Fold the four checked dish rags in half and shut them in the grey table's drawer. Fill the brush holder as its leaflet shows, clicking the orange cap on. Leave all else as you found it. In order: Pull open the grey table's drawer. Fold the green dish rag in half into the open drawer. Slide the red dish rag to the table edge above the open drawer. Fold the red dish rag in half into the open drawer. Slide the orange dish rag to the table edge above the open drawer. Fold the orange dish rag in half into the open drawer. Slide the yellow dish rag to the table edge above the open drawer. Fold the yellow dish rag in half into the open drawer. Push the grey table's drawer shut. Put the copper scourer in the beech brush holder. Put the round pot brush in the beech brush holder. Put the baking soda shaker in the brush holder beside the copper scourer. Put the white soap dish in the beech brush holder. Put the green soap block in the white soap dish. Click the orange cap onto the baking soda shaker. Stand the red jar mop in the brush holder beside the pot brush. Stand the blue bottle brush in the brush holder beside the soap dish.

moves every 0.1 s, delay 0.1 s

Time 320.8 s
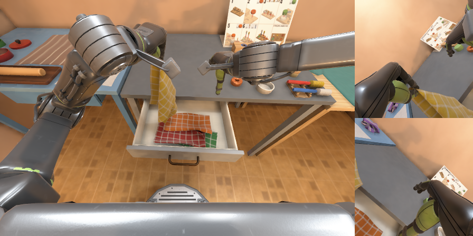C554 R535574351501596529489471595096t515488623i524606624m506606625r490540566l479539560e605511285 L487552345502585552462549421000t510459624i518451625m506455563r490457556l478458551e418570308 E500554

hold
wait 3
R498499500499499502500t500513502i500490502m500493500 L499498498500502500500
R497499501497498503500t500517502i500483502m500488500 L499498498500504500500
R495500501496497505500t500515501m500488500 L499499499500505500500
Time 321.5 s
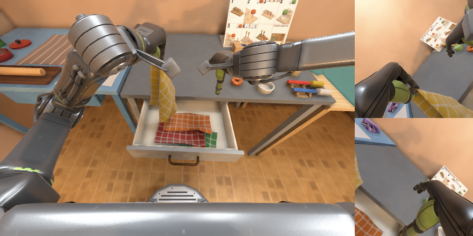C554 R535574351500596529489471595096t515491624i524603625m506604625r490540566l479539560e606511285 L487552345502585552461549422000t510459624i518451625m506455563r490457556l478458551e418570307 E500554

R494501501495496507500t500510500i500490500m500488500 L499499499501506499500
R494501502493495508500t500504500i500497500m500495500 L499499499500507499500
R494501502492494508500t500503500i500497500m500495500 L499499499500508500500
R493502502493495508500t500504500i500500499m500499500 L499499500500508500500
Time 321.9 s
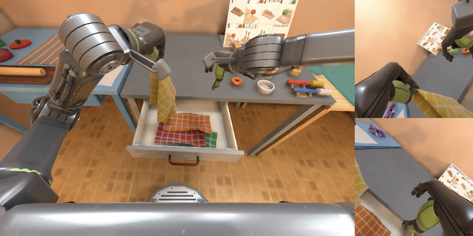C554 R533575351490597521486478597066t515507625i524587626m506589625r490540566l479539560e608513285 L487552344507585552455549425000t510459624i518451625m506455563r490457556l478458551e415572306 E500554

R493502502493495509500t500514499i499495500m500494499r500500498l500500498 L499499499500508500500e489502494
R493502502493495509500t500504500i500499500m500497500r500500499l500500499 L498499499500508500500
R493502502493495509500t500496500m500499500r500500501l500499500 L499499499500508500500
R493502502493495509500r500500501 L499500499500508500500
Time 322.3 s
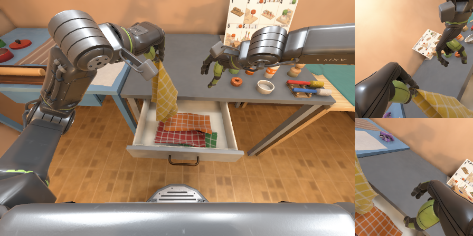C554 R529576352476597508480487597053t515516624i523584626m506585625r490540565l479540559e609516285 L487552345513585550446549431000t510459624i518452625m506455563r490457556l478458551e411573303 E500554

R493501503493494509500l500500501 L499499499500508499500
R493502503493494509500 L499499499500508499500
R493502502493495509500t500499500 L499499499500508500500
R493502502493495509500 L499499499501508500500
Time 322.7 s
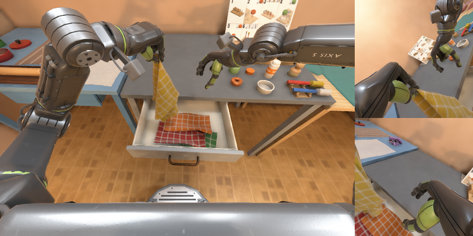C554 R526577353464593495473494596061t515509625i524585626m506585625r490540566l479539560e610520286 L487552345519585548439549438000t509459624i518452625m506455563r490457556l478458551e408575301 E500554

R493502503493495509500 L499499499500508500500
R493502503492495509500 L499499499500508500500
R493502502492495509500 L499498499500508500500
R492503502493494509500 L499499499500508500500
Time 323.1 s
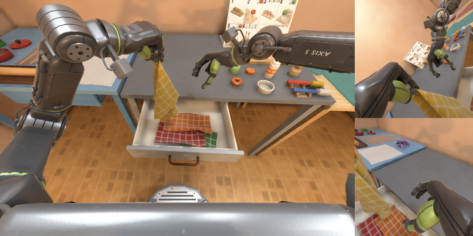C554 R522578354452586482466501594062t515509625i524585626m506585625r490540566l479539560e610527290 L487552345524585546432549446000t509459624i518452625m506455563r490457556l478458551e405576299 E500554

R492503502493494509500 L499499499500508499500
R492503502493495509500 L499499499500508499500
R492503502493495508500 L499499499500508500500
R492503502493495508500 L499499499500508500500
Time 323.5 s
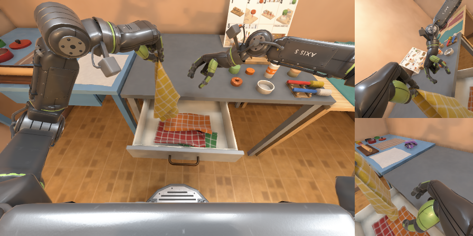C554 R519580355444576469458506591062t515509625i524585626m506585625r490540566l479539560e609536293 L487552344530585542426549454000t509459624i518452625m506455563r490457556l478458551e404576298 E500554

R492503502493495509500 L499498500500508500500
R493503502493495508500e491525510 L499498500501508500500
R494502502494496507500e491524508 L499498499501507500500
R495502501495497506500e492520506 L499499499500505500500e500502500
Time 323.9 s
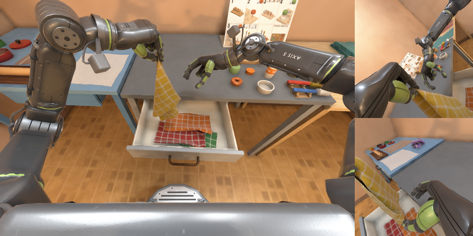C554 R515581356438565456450510586062t515509625i524585626m506585625r490540566l479539560e606545297 L487552345535585539421549464000t509459624i518452625m506455563r490457556l478458551e403577297 E500554

R496501500496497505500e493516505 L499499499500504500500e499500500
hold
hold
hold
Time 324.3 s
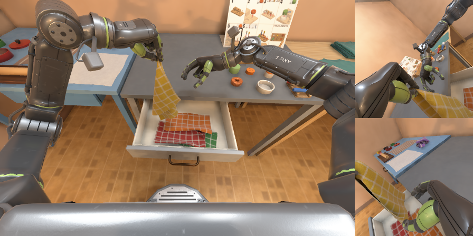C554 R514581356436558450446511583062t515509625i524585626m506585625r490540566l479539560e603551299 L487552345537585537419549468000t509459624i518452625m506455563r490457556l478458551e403576297 E500554

R500500499
hold
hold
hold
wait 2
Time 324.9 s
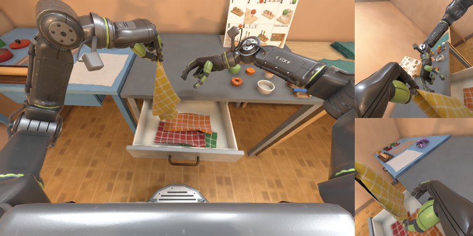C554 R514581356436558450446511583062t515509625i524585626m506585625r490540566l479539560e603551299 L487552345537585537419549468000t509459624i518452625m506455563r490457556l478458551e403576297 E500554

L501499498
hold
hold
hold
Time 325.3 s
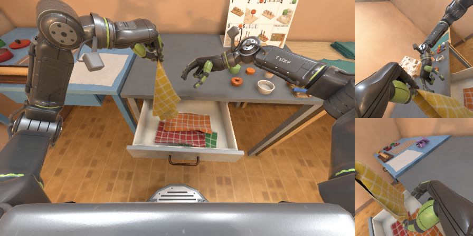C554 R514581356436558450446511583062t515509625i524585626m506585625r490540566l479539560e603551299 L487552344537585537419549468000t509459624i518452625m506455563r490457556l478458551e403576297 E500554

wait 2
R498500496
R496502494e501508498
R495505492499500501500
R494506490
R492507489 L500500499
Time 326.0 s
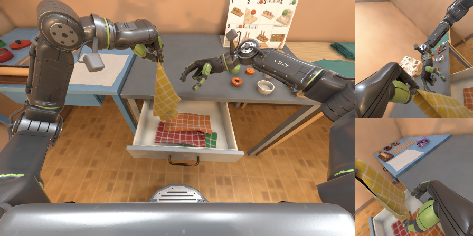C554 R512583354435558450446511583062t515509625i524585626m506585625r490540566l479539560e604554298 L487552344537585537419549468000t509459624i518452625m506455563r490457556l478458551e403577297 E500554

R491508488500500501500
R491508489
R491508489499501501500
R491508489
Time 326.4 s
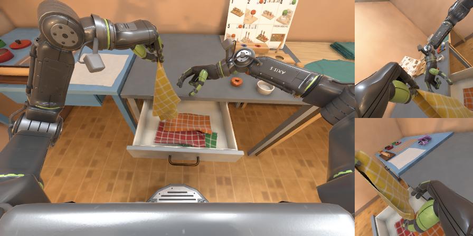C554 R509587350435557450446511583062t515509625i524585626m506585625r490540566l479539560e604556298 L487552344537585537419549468000t509459624i518452625m506455563r490457556l478458551e403577297 E500554

R490510489499500501500
R490509490499500502500
R489509490499500502500
R490508491
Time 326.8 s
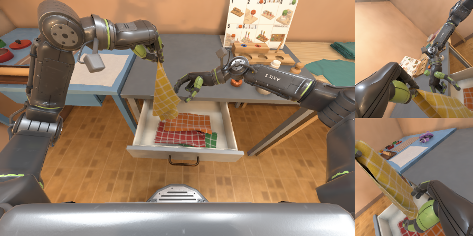C554 R505591346433555449446512583062t515509625i524585626m506585625r490540566l479539560e604559297 L487552344537585537419549468000t509459624i518452625m506455563r490457556l478458551e403577297 E500554

R491507492499500501500
R493505494
R494504495500500501500
hold
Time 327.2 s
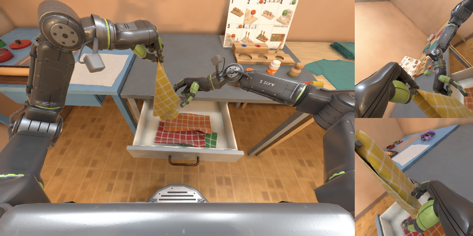C554 R501595343432553449446512583062t515509625i524585626m506585625r490540566l479539560e603561298 L487552344537585537419549468000t509459624i518452625m506455563r490457556l478458551e403577297 E500554

hold
hold
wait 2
R501499499
hold
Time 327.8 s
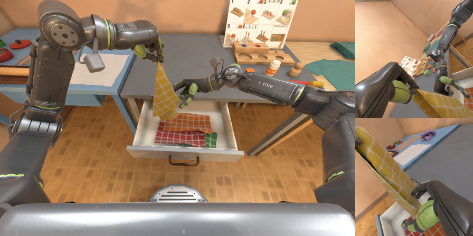C554 R500595343432552449446511583062t515509625i524585626m506585625r490540566l479539560e603561298 L487552344537585537419549468000t509459624i518452625m506455563r490457556l478458551e403577297 E500554

hold
hold
hold
hold
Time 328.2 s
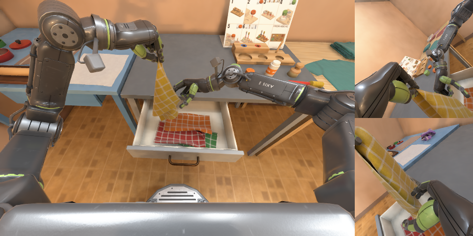C554 R500595343432552449446511583062t515509625i524585626m506585625r490540566l479539560e603561297 L487552344537585537419549468000t509459624i518452625m506455563r490457556l478458551e403577297 E500554

Rt500504500i500496500m500495500
hold
Rt500504500i500496500m500495500
Rt500504500i500495500m500495500
Rt500504500i500495500m500495500
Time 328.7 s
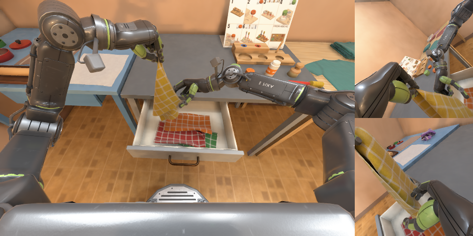C554 R500595343432552449446511583053t515513625i524581626m506580625r490540566l479539560e603561297 L487552344537585537419549468000t509459624i518452625m506455563r490457556l478458551e403577297 E500554

Rt500504500i500495500m500495500
Rt500504500i500494500m500495500
Rt500504500i500494500m500495500
Rt500504500i500494500m500495500
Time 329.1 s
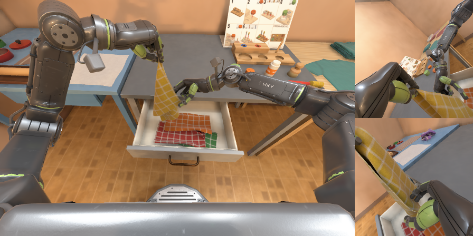C554 R500595343432553449446511583041t515518625i524573626m506573625r490540566l479539560e603561297 L487552344537585537419549468000t509459624i518452625m506455563r490457556l478458551e403577297 E500554

Rt499505500i500494500m500495500
Rt499505500i500494500m500495500
Rt500505500i500494500m500495500
Rt500505500i500494500m500495500
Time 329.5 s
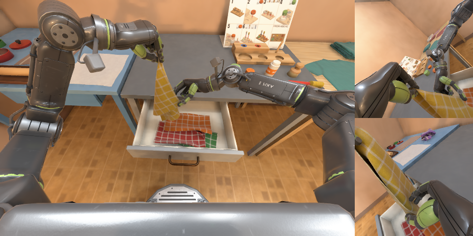C554 R500595343432553449446511583028t515523625i524566626m506567625r490540566l479539560e603561297 L487552344537585537419549468000t509459624i518452625m506455563r490457556l478458551e403577297 E500554

Rt500506500i500494500m500495500
Rt500506500i500494500m500495500
Rt500506500i500494500m500495500
Rt500506500i500493500m500495500
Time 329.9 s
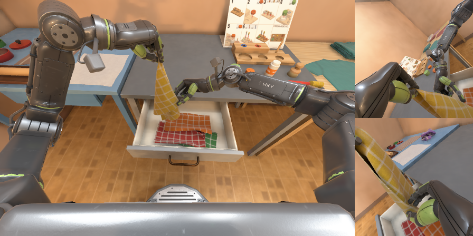C554 R500595343432553449446511583014t515530625i524558626m506560625r490540566l479539560e603561297 L487552344537585537419549468000t509459624i518452625m506455563r490457556l478458551e403577297 E500554

Rt500506500i500493500m500495500
Rt500506500i500493499m500495500
Rt500506500i500493498m500495500
Rt500506500m500495500
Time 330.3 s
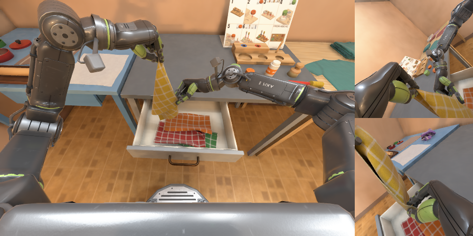C554 R500595343432553449446511583002t515536625i524551626m506555626r490540566l479539560e603561297 L487552344537585537419549468000t509459624i518452625m506455563r490457556l478458551e403577297 E500554

Rt500509499m500494499
Rt500507499m500494499
Rt501512496i497495498m500495497l500500499
Rt502522491i496490496m499491494r500500497l500500497
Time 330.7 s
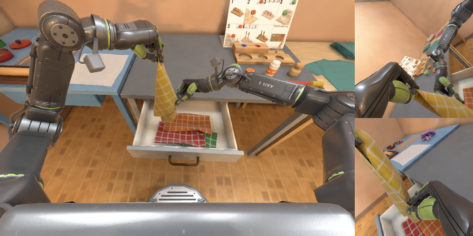C554 R500595343432552449446511583000t515538626i526550626m506551627r490540566l479539560e603561297 L487552344537585537419549468000t509459624i518452625m506455563r490457556l478458551e403577297 E500554

Rt503531486i494486494m498487492
Rr500500497l501501497
Rr500500497l501501498
R500500499i500483493l501501498
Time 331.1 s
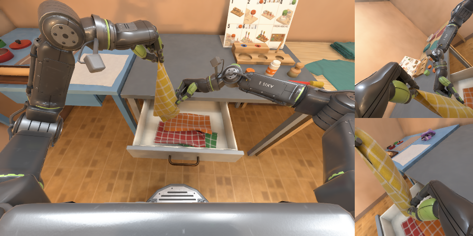C554 R500595343432552449446511583000t513538625i518551626m509550625r490540563l479540556e603561298 L487553344537585537419549468000t509459624i518452625m506455563r490457556l478458551e403577297 E500554

Rr500500497l500500498
Rr500500497l500500498
Rl500500498
Rr500501497l500501498
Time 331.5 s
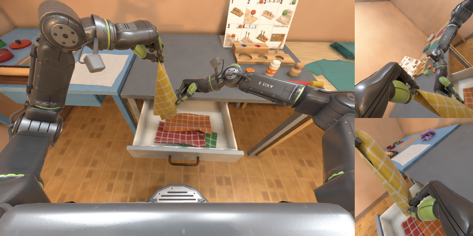C554 R500595343432552449446511583000t514538625i522550626m509550625r491540559l479540554e603561298 L487552344537585537419549468000t509459624i518452625m506455563r490457556l478458551e403577297 E500554

Rl500501498
hold
Rr499501499l500501499
hold
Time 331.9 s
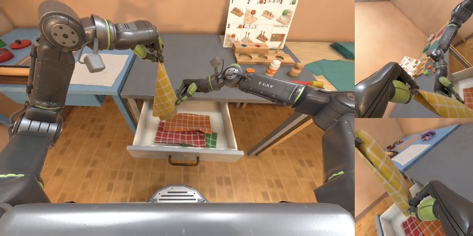C554 R500595343432552449446511583000t514538625i522550625m508550625r491541557l479541551e603561298 L487552344537585537419549468000t509459624i518452625m506455563r490457556l478458551e403577297 E500554

Rr499502499
hold
hold
hold
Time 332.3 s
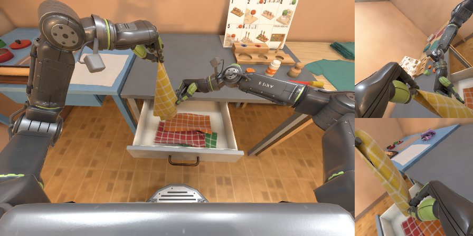C554 R500595343432552449446511583000t514538625i522550625m508550625r490543556l478542551e603561298 L487552344537585537419549468000t509459624i518452625m506455563r490457556l478458551e403577297 E500554

hold
hold
hold
hold
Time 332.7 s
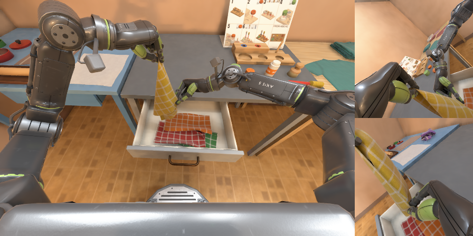C554 R500595343432552449446511583000t514538625i522550625m508550625r490543556l478542551e603561298 L487552344537585537419549468000t509459624i518452625m506455563r490457556l478458551e403577297 E500554

hold
hold
hold
hold
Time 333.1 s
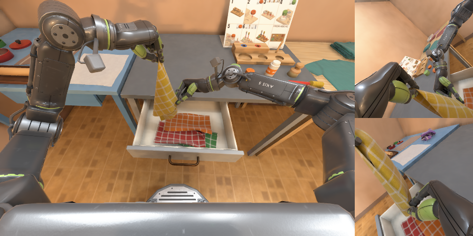C554 R500595343432552449446511583000t514538625i522550625m508550625r490543556l478542551e603561298 L487552344537585537419549468000t509459624i518452625m506455563r490457556l478458551e403577297 E500554

hold
hold
R503498499501501498500 L500499499499499500500
R507497499503502497500 L500499499499497500500
R511495499505503496500 L501499500499495500500
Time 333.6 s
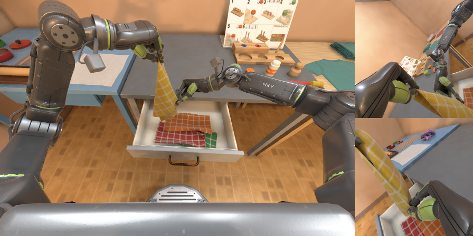C554 R501595343432554449447511584000t514538625i522550625m508550625r490543556l478542551e604561297 L487553345537586537419549468000t509459624i518452625m506455563r490457556l478458551e403577297 E500554

R514494499506504494500 L501499500499493500500
R515494499506504493500 L501500500498492500500
R516493500507504492500 L501500501498492500500
R516492500507505492500 L501501501498492500500
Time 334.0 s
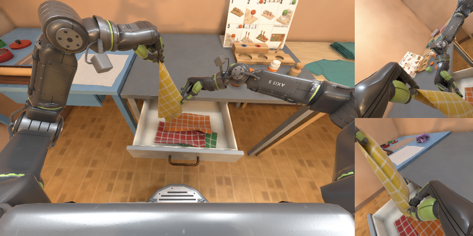C554 R506594343434563458452509587000t514538625i522550625m508550625r490543556l478542551e608554294 L487553345533586538423548459000t509459624i518452625m506455563r490457556l478458551e403576297 E500554

R516492500507505492500 L500501501498492500500
R515492499507505492500 L500501501498491500500
R514491499507505492500 L500501501499491500500
R515491500507505492500 L501501501499492500500
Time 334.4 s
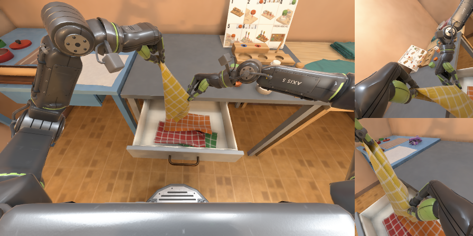C554 R513591344440574470460505591000t514538625i522550626m508550625r490543556l478542551e613546291 L487554346529588539428547448000t509459624i518452625m506455563r490457556l478458551e405576299 E500554

R514491500507504491500 L501502501498492500500
R513490500507504491500e505483492 L501502501498491500500
R513490500507505492500e504484492 L500503501498491500500
R512490500507505492500 L500503501498492500500
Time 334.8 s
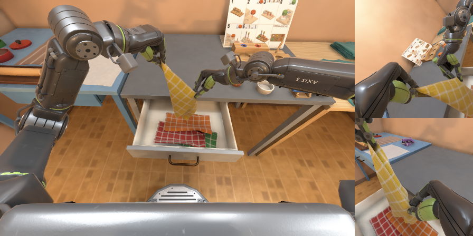C554 R520588345448583482466500594000t514538625i522550626m508550625r490543556l478542551e615539287 L488555347524588540436545438000t509459624i518452625m506455563r490457556l478458551e407575300 E500554

R511489500507505492500 L501503501498492500500
R510489500507504492500 L501504501498491500500
R510489500507504492500 L500504501498491500500
R510488500507505492500 L500503501498492500500
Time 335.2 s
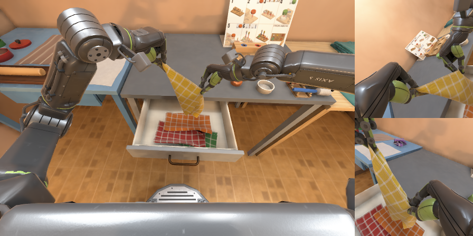C554 R525583346457590494473493596000t514538625i522550626m508550625r490543556l478542551e617534284 L488557348519590540444543429000t509459624i518452625m506455563r490457556l478458551e409575302 E500554

R509488500507505492500 L500504501498492500500
R508488500507505491500 L500504501498491500500
R507488500508505491500 L500504501498491500500
R506488500508505492500 L500504501499492500500
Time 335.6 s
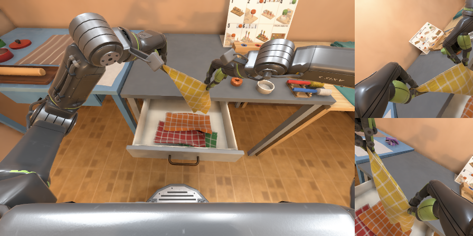C554 R530579347469595507479486597000t514538625i522550626m508550625r490543556l478542551e617531282 L488559349514591539454541421000t509459624i518452625m506455563r490457556l478458551e412575304 E500554

R505487500507504492500 L500505501499491500500
R504486501507504492500 L500505501498491500500
R503485501507505492500 L500504502498492501500
R503485501507505492500 L500504502498492501500
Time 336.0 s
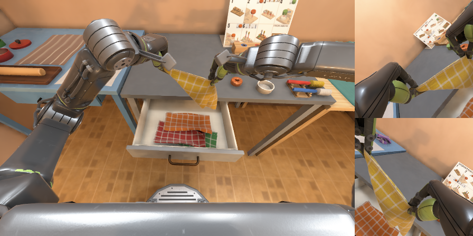C554 R533573348481596519484478596000t514538625i522550626m508549625r490543556l478542551e616527283 L488561350509592539465539415000t509459624i518452625m506455563r490457556l478458551e416575305 E500554

R502485501507505492500 L501505502498491500500
R502487501507505491500 L501506501498491500500
R501490500507505492500 L500506501498492500500
R500496500504503494500 L499509501497494500500
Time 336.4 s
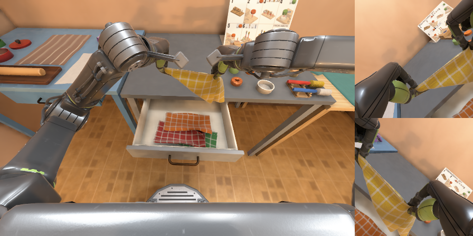C554 R535568349494595530488469594000t514538625i522550626m508549625r490543556l478542551e613523285 L489564351504593536475536410000t509459624i518452625m506455563r490457556l478458551e420574307 E500554

R499503501501502496500e493494505 L499511501497496500500
R499509501498501498500 L500513501497498501500
R500513500497500499500 L499513501497500501500
R500514500497500500500 L499512500497500500500
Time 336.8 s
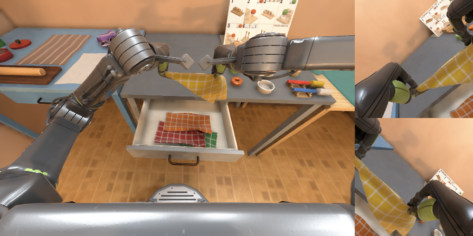C554 R535569350501595532489468594000t514538625i522550626m508549625r490543556l478542551e610521287 L489569352501595532481532407000t509459624i518452625m506455563r490457556l478458551e422576307 E500554

R500511500 L499510500
R500506499 L499505499499500500500
hold
hold
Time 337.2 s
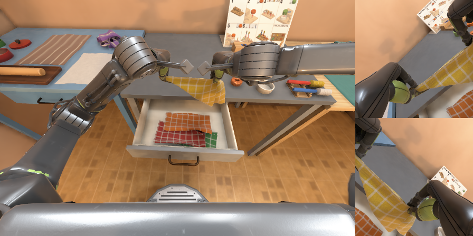C554 R535574350501595530489471595000t514538625i522550626m508549625r490543556l478542551e609523288 L489574352501596529481529406000t509459624i518452625m506455563r490457556l478458551e421578306 E500554

hold
hold
hold
hold
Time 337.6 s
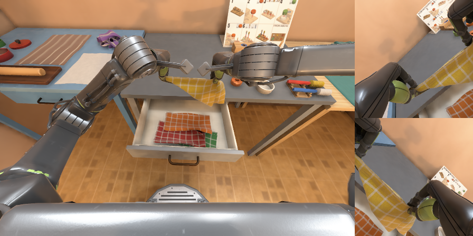C554 R535574350501595530489470595000t514538625i522550626m508549625r490543556l478542551e609523288 L489574352501596529481529406000t509459624i518452625m506455563r490457556l478458551e421578306 E500554

hold
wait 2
Ri499505502
hold
Ri499505502
